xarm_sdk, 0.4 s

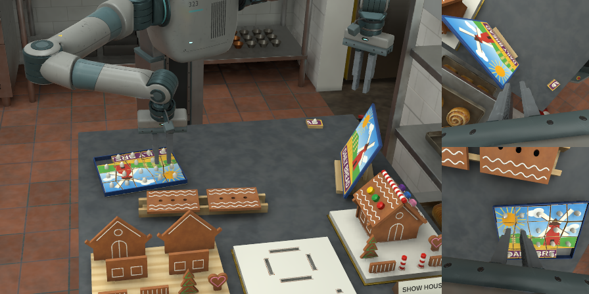R 494 -389 63, -20 11 -97, -46 -89 0, 22. L 702 146 238, 0 0 -100, -94 -34 0, 22. Base. Camera 1844 -1159 1048, -69 50 -52, 57 82 3
right.set_servo_cartesian([494.3, -389.4, 62.7, -179.9, 13.1, -27.6])
right.set_gripper_position(147)
left.set_servo_cartesian([701.6, 146.0, 238.0, 179.9, 0.0, -70.3])
left.set_gripper_position(146)
base.move(0.0, 0.0, 0.0)

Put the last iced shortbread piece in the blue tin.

right.set_servo_cartesian([495.3, -245.0, 63.6, -179.6, 10.0, -26.5])
left.set_servo_cartesian([701.4, 146.0, 238.5, 179.9, -0.1, -70.3])
base.move(0.1, 0.1, 0.0)
